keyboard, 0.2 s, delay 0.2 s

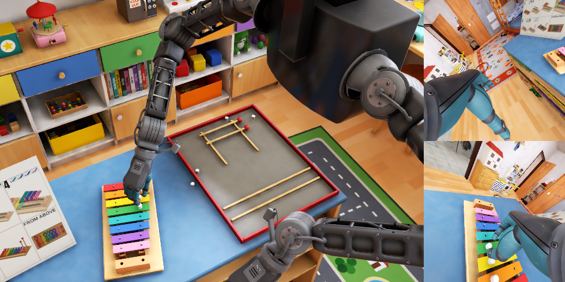R -211 1085 835, -5 100 -3, -43 -5 -90, 12, tips 15 28 124, 15 66 126, 6 43 73, -10 40 66. L 75 932 443, 0 100 0, 86 0 50, 96, tips 15 12 123, 21 -106 124, 4 -106 125, -13 -107 122. Camera 1171, 1 71 71, 100 -1 0

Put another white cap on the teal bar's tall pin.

R> d16 f1 w13 q8 l1 x1
